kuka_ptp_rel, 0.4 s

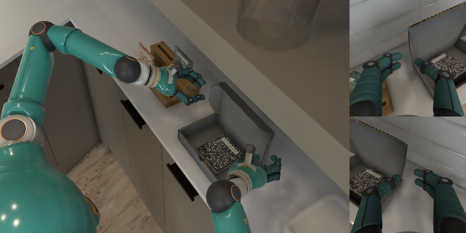R joints 81 71 -27 126 51 -73 124, 594 -155 155, 83 31 -46, 45 -86 24, 29, tips 0 -24 145, 12 21 146, -12 23 146. L joints 120 85 -76 126 -124 53 -39, 598 145 156, 81 -31 -49, -47 -86 -22, 28, tips 0 24 145, 12 -20 146, -12 -22 146. Torso joints 385. Base. Camera 91 -538 1002, 35 56 -75, 85 -53 0

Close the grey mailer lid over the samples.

R: PTP_REL {A1 6.50, A2 2.95, A3 -2.68, A4 -15.11, A5 24.22, A6 1.68, A7 -40.42}
R: GRIP(30.2)
R: SET_index({index_x 0.0, index_y 1.3, index_z -0.4})
L: PTP_REL {A1 3.51, A2 -0.13, A3 -1.98, A4 -15.38, A5 32.63, A6 -2.36, A7 -54.01}
L: GRIP(30.4)
L: SET_index({index_x 0.0, index_y -1.4, index_z 0.8})
